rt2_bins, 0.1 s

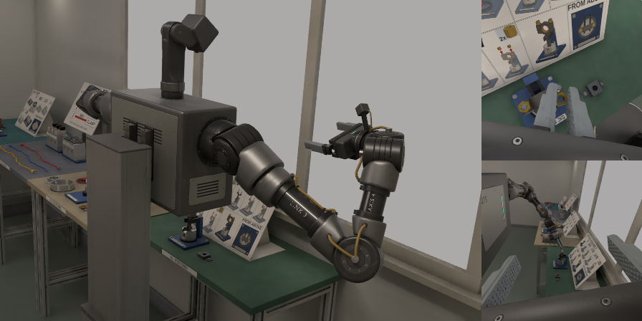R 324 -314 618, 10 99 -7, 94 -7 33, 110. L 434 426 202, 48 -43 -77, -66 -75 1, 13. Base. Camera -778 -1217 920, 64 72 -26, 75 -65 6

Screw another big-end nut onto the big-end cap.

0 128 128 128 128 128 128 0 133 125 125 128 128 128 254 128 128 128
